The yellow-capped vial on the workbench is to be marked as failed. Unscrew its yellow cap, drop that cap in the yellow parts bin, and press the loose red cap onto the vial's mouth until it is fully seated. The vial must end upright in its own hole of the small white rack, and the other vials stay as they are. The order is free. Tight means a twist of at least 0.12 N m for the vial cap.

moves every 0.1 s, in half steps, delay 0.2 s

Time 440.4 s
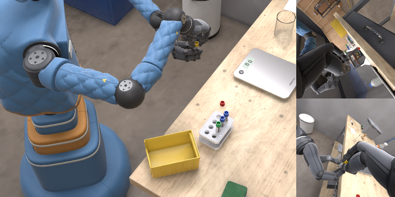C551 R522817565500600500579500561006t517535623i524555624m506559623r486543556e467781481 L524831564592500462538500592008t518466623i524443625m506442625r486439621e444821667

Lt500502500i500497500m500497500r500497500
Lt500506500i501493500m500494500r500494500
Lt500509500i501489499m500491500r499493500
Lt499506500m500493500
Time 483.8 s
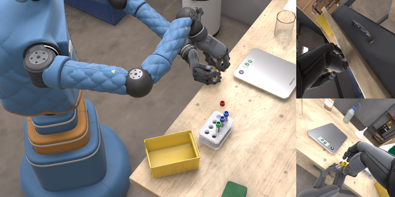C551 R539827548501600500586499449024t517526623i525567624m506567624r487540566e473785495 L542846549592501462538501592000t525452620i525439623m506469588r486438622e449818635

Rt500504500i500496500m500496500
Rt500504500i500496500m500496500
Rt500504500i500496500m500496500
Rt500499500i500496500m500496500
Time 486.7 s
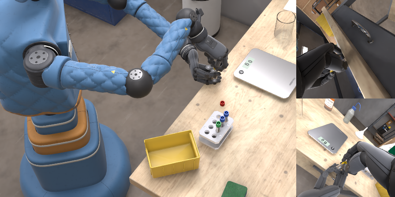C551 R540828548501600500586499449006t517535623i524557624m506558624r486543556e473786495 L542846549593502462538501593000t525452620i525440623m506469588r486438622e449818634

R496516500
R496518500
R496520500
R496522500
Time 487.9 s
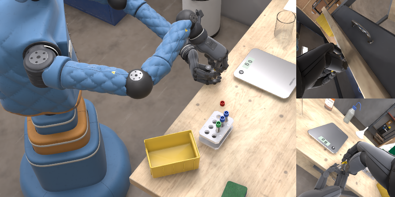C551 R540830548502600500586498450006t517535623i524557624m506558624r486543556e473787495 L542846549592501462538501592000t525452620i525440623m506469589r486438622e449818634

R493522499
R495524498
R495526498t503528487m500486493
R493530499
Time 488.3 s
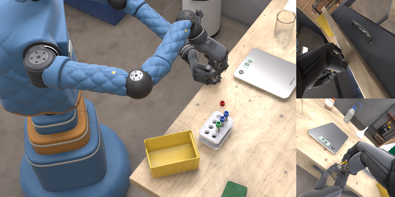C551 R540830548502600500586498449006t517535623i524557624m506558624r486543556e473787495 L542846549592501462538501593000t525452620i525440623m506469589r486438622e449818634

R493532499
R494534497
R494536497
L496496502
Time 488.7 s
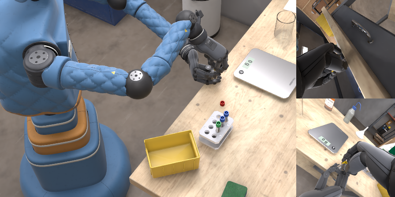C551 R540831548503600500586498450006t517535622i524557624m506558623r486543556e473788495 L542846549593501462538501593000t525452620i525440623m506469589r486438622e449818634

hold
hold
L496492502
L496488502
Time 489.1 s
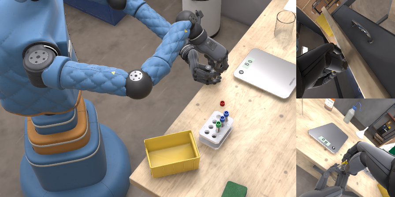C551 R540831548503600500586498450006t517535622i524556624m506558623r486543556e473788495 L542846549593501462538501593000t525452620i525440623m506469589r486438622e449818634

L496482502
L496478502
L496476502
L496474502m500496503
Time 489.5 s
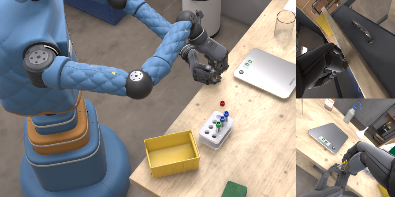C551 R540831548503600500586498450006t517535622i524556623m506558623r486543556e473788495 L542846549593502462538500593000t526452620i525440623m506468589r486438622e450818635

L496474502m500494505
hold
Lm500494508
Lm500494510
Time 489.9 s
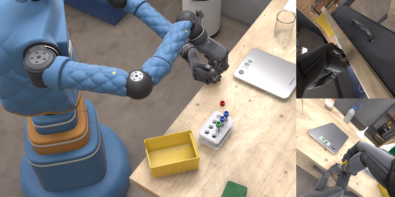C551 R540831548503600500586498450006t517535622i524556623m506558623r486543556e473788495 L542845549593501462538499593000t526452620i525440623m506468588r486438622e450818636

R492532498 L496484502
R492530498 L496486502
R492524498 L496490502
R492518498 L496494502
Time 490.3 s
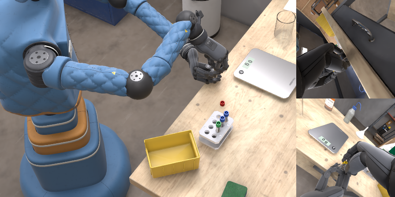C551 R540831548503600500586498450006t517535622i524556623m506558623r486543556e473788495 L542844549593501462538499593000t526452620i525440623m506468589r486438622e450818636

R494510497 L496498502
R494502497
R495498498e499494503 L497498504
R495496498
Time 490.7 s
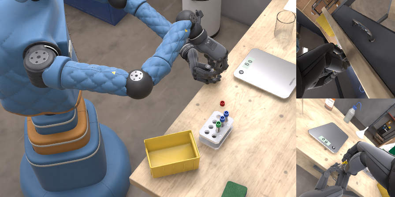C551 R540831548502600500586498450006t517535622i524556623m506558623r486543556e473787495 L542845549592500462538500592000t526452620i525440623m506468589r486438622e450818636

hold
L497500504
hold
Rt502521492i499490496m500489495
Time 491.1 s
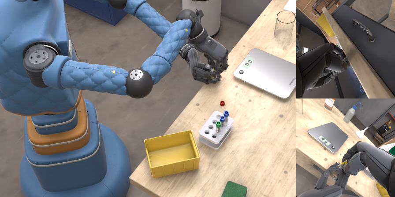C551 R539830548501600500586499450006t517535622i524557624m506559624r486543556e473786495 L542845549592500462538500592000t525452621i525440623m506467589r486438622e449818635

Rt501507498i500496499m500496499
Rt500499500i500501500m500501500
Rt500499500i500501500
R496500500t500499500i500501500m500502500
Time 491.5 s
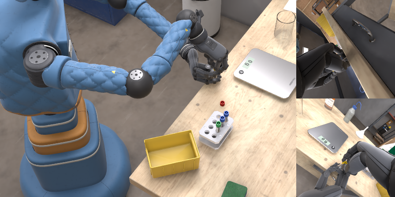C551 R540830548501600500586499450008t517534623i524558624m506559624r486543556e473786495 L542845549592500462538500592000t525452621i525440623m506468589r486438622e449818635

Rt500498500i500501500m500502500
Rt499495500i501506500m500506500r500499502
Rt499493500i501508499m500507500r500499505
Ri501508500r500498506
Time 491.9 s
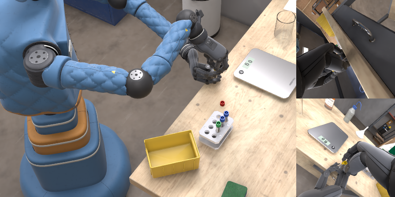C551 R539830548501600500586499450014t517532623i525561625m506562624r486543556e473786495 L542845549592500462538500592000t525452620i525440623m506468589r486438622e449818635

Rr500498506
Rt500499501i500501501m500501501r500499505
hold
R496496502500502500500i500498500r500500502
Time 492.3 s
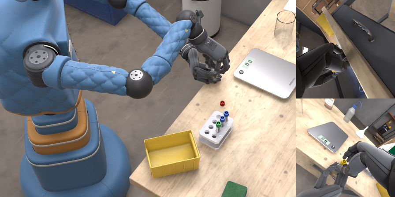C551 R539830548501600500586499449027t516525623i526570624m506568624r487540564e473786495 L542845549592500462538500592000t525452620i525440623m506468589r486439622e449818635

R496492502500512500500
R496486502500520500500r500500501
R499486503500524500500
R499490503500524500500
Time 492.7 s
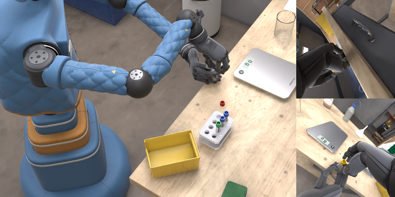C551 R539830548500600500583499444027t516525624i525568625m506569625r487540566e473786497 L542845549592500462538500592000t525452620i525440623m506468589r486439622e449818635

R496494502500516500500
hold
hold
hold
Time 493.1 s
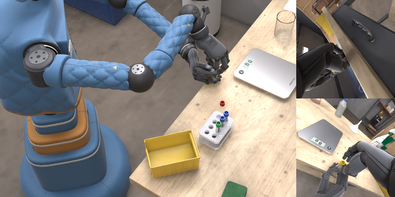C551 R539828548500600500575500434027t516525624i525568625m506569625r487540567e474786500 L542845549592500462538500592000t525452620i525440623m506468589r486439622e449818635

R500500504
R504500507
R506500506
R503498505
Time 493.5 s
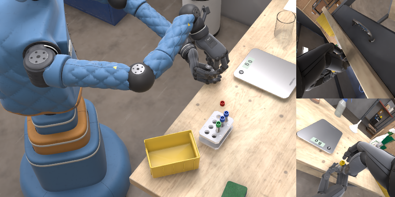C551 R539828548500600500575500433027t516525624i525568625m506569625r487540567e474786501 L542845549592500462538500592000t525452620i525440623m506468589r486439622e449818635

R500498504
hold
hold
hold
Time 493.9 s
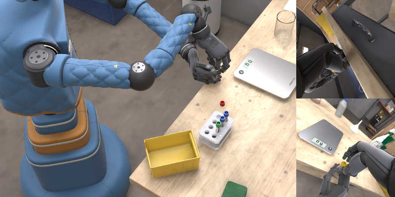C551 R541829549500600500575500433027t516525624i525568625m506569625r487540567e474786502 L542845549592500462538500592000t525452620i525440623m506468589r486439622e449818635

Rt500506500i500495500m500494500
hold
Rt500506500i500495500m500494500
Rt500505500i499495500m500494500
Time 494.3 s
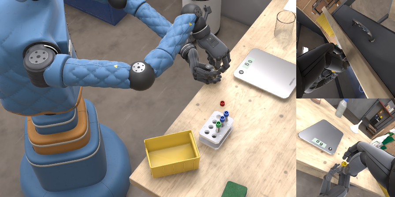C551 R541829549500600500575500433021t516528624i525565625m506565625r487540567e474786502 L542845549592500462538500592000t525452620i525440623m506468589r486439622e449818635

Rt500505500i500495500m500494500
Rt500501500i499494500m500499500
Ri499494500m500500499
Rt501509498i500497499m500494498
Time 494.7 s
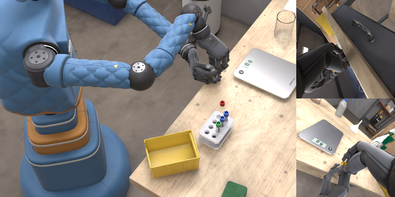C551 R541829549500600500575500433011t516532624i525560625m506560626r487540567e474786502 L542845549592500462538500592000t525452620i525440623m506468589r486439622e449818635

Rt502521493i499493496m500489495r500500497
Rt503526490i499490495m500487494
Rr500500497
Rr500500497
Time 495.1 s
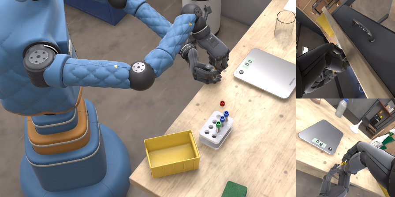C551 R541829549500600500575500433008t517534624i524558624m506559625r487540565e474786502 L542845549592500462538500592000t525452620i525440623m506468589r486439622e449818635

Ri499489496m500487494r500500497
Rr500500497
hold
Rr500501497
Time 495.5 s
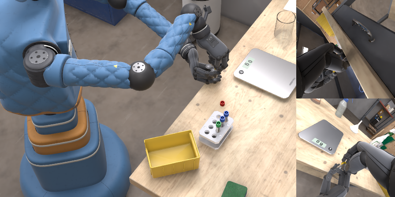C551 R541829549500600500575500434007t517535624i524558624m506559625r487540562e474786502 L542845549592501462538500592000t525452620i525440623m506468589r486439622e449818635

hold
hold
Rr500501498
hold
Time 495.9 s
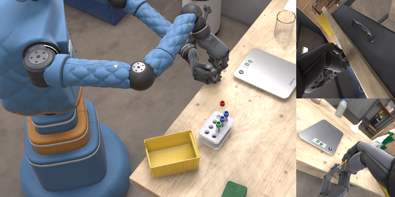C551 R541829549500600500575500434007t517535624i524558624m506559625r487541558e474786502 L542845549592501462538500592000t525452620i525440623m506468589r486439622e449818635

hold
R497500499
R495502498
R492504498t503524491r500501500
R492506498t503527489i499487495m500485493
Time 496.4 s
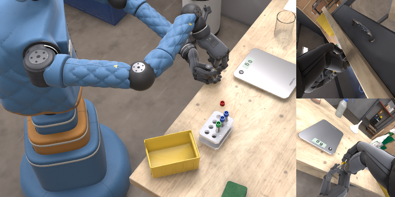C551 R541829549500600500575500434007t517535624i524558624m506559625r487542556e474786502 L542845549592501462538500592000t525452620i525440623m506468589r486439622e449818635

R492508498t504530487i499485494m500484492 L497496504500500504500
R491510496t504531485i499484493m500483491 L499496503503500510500
R491512496 L499496503504500511500
R490514499t504531486 L502496504503498510500m500497504r501508497
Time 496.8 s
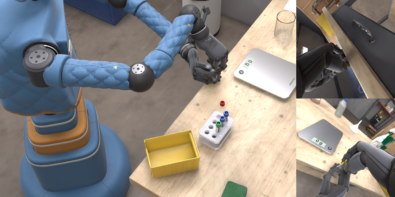C551 R540829548501600500575499433006t516536623i524558624m506559625r486543556e474786501 L542845549592504462538500592000t525453621i525440623m506468589r486439622e450816635

L502496504503498510500m500496506r501509496
L503496505504500511500m500494509r501510496
R491514500 L503496505503500510500t501489495
L503496505502498508500
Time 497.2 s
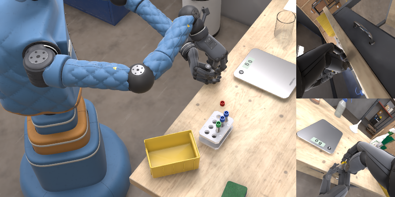C551 R540829548502600500575499433006t516536623i525558624m506559625r486543556e474787500 L542845549592510462538500592000t524454621i525440623m506468587r486440621e451814636

Lr501509496
hold
hold
R491516500 L505496504502498508500
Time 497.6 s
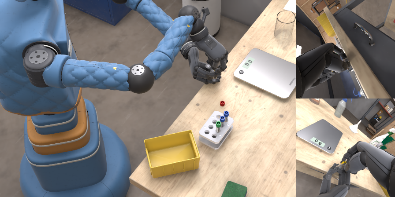C551 R540829548502600500575499433006t517537623i525559625m506559625r486543556e474787500 L542845549592513462538500592000t524454621i525440623m506468587r486441621e452812636

R491518500 L505494504502498512500
R489520501t504528487i499482493m500482491 L505494504503500514500e507480492
R489522501e501506502 L505494504505500513500
R488524502t504529486i499482493 L506494506505498513500
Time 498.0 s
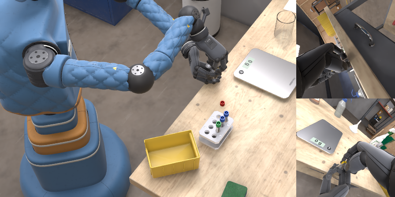C551 R540830548502600500575498433006t517537623i525560625m506560625r486543556e474787500 L542845549591519462539500592000t524454621i525440623m506468587r486441620e452809635

R487528500 L505494504503498514500
R487530500 L506494506502498512500
R488532502 L507494505503498510500
Le501494490
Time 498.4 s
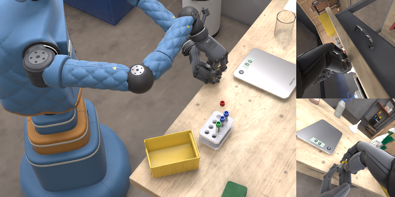C551 R540830547503600500574498433006t517539622i525561625m506560625r486543556e474786500 L542845549589526462539500592000t523455622i525440623m506468587r486442620e453805634

R486532503
hold
hold
R486534503
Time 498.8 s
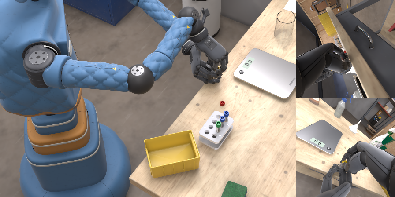C551 R540830547503600500574498433005t517540622i525562625m506561625r486543556e474787499 L542845549589527462539500592000t523455622i525440623m506468587r486442620e453805634

R486538503
R486540503501494506500
R485542501501488506500
R485544501500478504500
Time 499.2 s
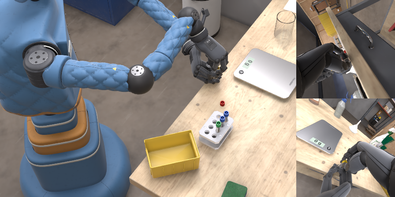C551 R540830547504600500575497434005t518540622i525562625m506561625r486543556e474787499 L542845549589527463539500592000t523455622i525440623m506468587r486442620e453805634

R486544503500468504500
R485542501500464504500
R485542501501462506500
R485542501501462506500e487514464
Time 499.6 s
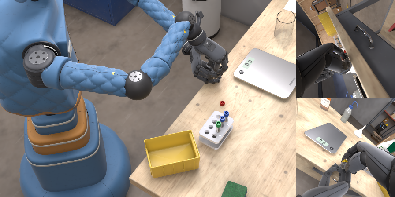C551 R540831547506600502585496448004t520542621i525564626m506560625r486543556e473788494 L542845549589528463539500592000t524455621i525440623m506468587r486442620e453805634

R484540500500462504500e485512465
R484540500500462504500
R485540501501462506500t499522489
R485540501501460506500
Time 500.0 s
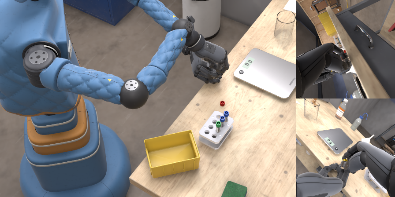C551 R540831547507600504597494476002t523544620i525566626m506559624r486543556e469788484 L542845549589528463539500592000t524454621i525440623m506468587r486442620e453805633

R485538501500462504500
R485536501500470504500
R488534502498480505500t497518492m500487494
R488534502499490507500
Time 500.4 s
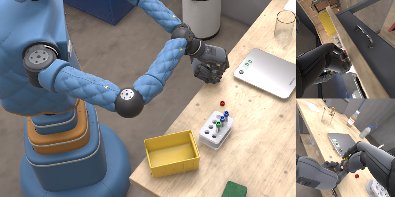C551 R539832547508599507600492502000t525547619i525569627m506555623r486543556e466790478 L542845549589528463539500592000t524454621i525440623m506468586r486443620e453805633

hold
R488534502498498508500
hold
hold
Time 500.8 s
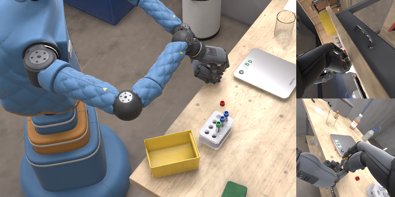C551 R539832547507599508600492506000t525549619i525569627m506554623r486543556e465790477 L543845549589528463538500592000t524454621i525439623m506468587r486443620e453805633

R488530502495510507500 L499496503499498498500
R488526502496522509500 L497496504498498496500
R489524504494528510500 L497496504497500495500
R489520501494530510500e517496532 L497496504496500493500
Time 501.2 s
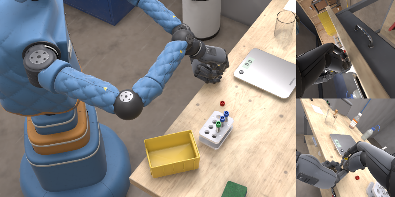C551 R539832547507599508600493501000t525548619i525569627m506554623r486543556e465790478 L543845549589527463538500592000t524453621i525439623m506468587r486443620e453805634

R489516501496530509500 L496498505496500493500m500496506
R491512500495530507500 L496498505496500493500m500494509
R493510499495530507500 L496498505496498493500
R495506498495530507500 L496498505496498493500
